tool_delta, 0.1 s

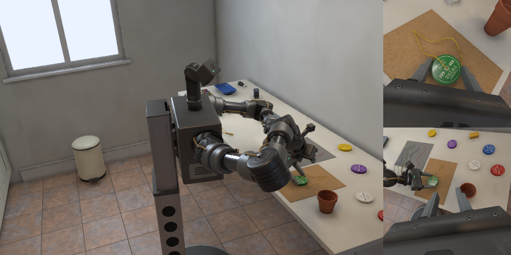R 399 777 1264, 45 74 49, 74 0 -67, 40. L 429 998 1449, 56 71 -43, -61 0 -79, 69. Base. Camera 1019, -3 43 90, 100 7 0

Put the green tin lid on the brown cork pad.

R503501506498497503497 L500500500500500500486 B500500500
